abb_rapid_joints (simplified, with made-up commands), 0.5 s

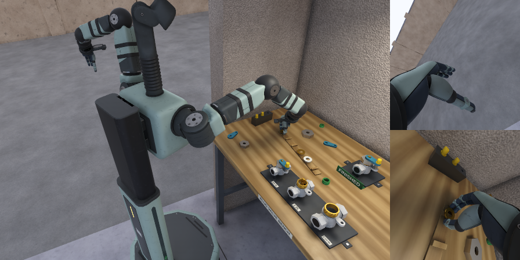R joints 110 12 -10 66 -38 -17 -39, 625 -233 21, 0 -1 -100, 70 71 -1, 26, tips 13 20 105, 20 61 105, 5 58 105, -8 34 56. L joints 167 10 -115 111 -43 -23 -7, 75 630 319, 0 3 -100, -31 -95 -2, 81, tips 13 10 103, 18 -89 104, 3 -89 105, -11 -90 102. Torso joints 718. Base. Camera -384 -748 810, 52 63 -58, 74 -67 -7
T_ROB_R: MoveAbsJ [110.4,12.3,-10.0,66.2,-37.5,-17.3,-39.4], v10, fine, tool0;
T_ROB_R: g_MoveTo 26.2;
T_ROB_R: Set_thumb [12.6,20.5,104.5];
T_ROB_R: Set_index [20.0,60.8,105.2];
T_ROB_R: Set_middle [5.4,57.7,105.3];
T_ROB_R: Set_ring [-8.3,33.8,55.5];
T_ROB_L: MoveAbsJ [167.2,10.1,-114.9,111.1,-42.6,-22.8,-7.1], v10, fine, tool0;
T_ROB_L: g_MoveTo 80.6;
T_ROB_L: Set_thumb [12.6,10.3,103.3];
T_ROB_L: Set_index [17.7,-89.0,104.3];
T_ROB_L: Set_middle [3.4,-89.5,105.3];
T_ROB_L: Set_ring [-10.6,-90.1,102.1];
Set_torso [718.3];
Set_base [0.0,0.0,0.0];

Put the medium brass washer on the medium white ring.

T_ROB_R: MoveAbsJ [114.0,12.0,-10.6,68.1,-37.8,-18.9,-38.7], v50, fine, tool0;
T_ROB_R: g_MoveTo 7.9;
T_ROB_R: Set_thumb [12.8,28.4,103.2];
T_ROB_R: Set_index [19.9,55.6,104.8];
T_ROB_R: Set_middle [5.4,52.6,103.9];
T_ROB_R: Set_ring [-8.3,33.8,51.0];
Set_base [-0.1,0.0,0.0];
